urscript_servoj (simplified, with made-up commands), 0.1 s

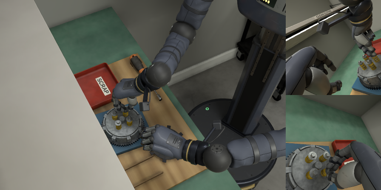R joints 21 6 -18 97 -26 -107 71, 537 -245 115, 0 0 -100, 43 -90 0, 5, tips 14 37 124, 23 56 125, 6 58 126, -11 43 56, -22 42 51. L joints 50 14 -58 62 117 -39 -76, 611 -91 181, 15 -60 -79, -19 76 -62, 13, tips 15 -27 124, 15 -66 125, 7 -43 74, -10 -40 66, -21 -39 60. Torso joints 858. Base. Camera 999 203 1117, -44 -36 -82, -63 78 0
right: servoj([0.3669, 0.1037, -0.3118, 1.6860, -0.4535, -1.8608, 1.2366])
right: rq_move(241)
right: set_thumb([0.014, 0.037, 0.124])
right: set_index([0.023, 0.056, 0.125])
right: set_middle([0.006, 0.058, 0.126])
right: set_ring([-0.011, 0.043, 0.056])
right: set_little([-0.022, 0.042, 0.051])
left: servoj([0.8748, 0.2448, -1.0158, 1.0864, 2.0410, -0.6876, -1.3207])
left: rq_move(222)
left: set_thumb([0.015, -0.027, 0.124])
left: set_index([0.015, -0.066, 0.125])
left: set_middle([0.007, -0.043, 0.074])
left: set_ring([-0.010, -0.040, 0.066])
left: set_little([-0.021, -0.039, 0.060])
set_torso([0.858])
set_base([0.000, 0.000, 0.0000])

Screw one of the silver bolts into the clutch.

right: servoj([0.3697, 0.1023, -0.3099, 1.6736, -0.4511, -1.8518, 1.2403])
right: rq_move(236)
right: set_thumb([0.014, 0.035, 0.124])
right: set_index([0.023, 0.058, 0.125])
right: set_middle([0.006, 0.060, 0.126])
right: set_ring([-0.010, 0.042, 0.057])
right: set_little([-0.021, 0.041, 0.052])
left: servoj([0.8757, 0.2414, -1.0142, 1.0788, 2.0429, -0.6910, -1.3243])
left: rq_move(221)
left: set_middle([0.006, -0.043, 0.074])
set_base([0.000, 0.000, 0.0001])
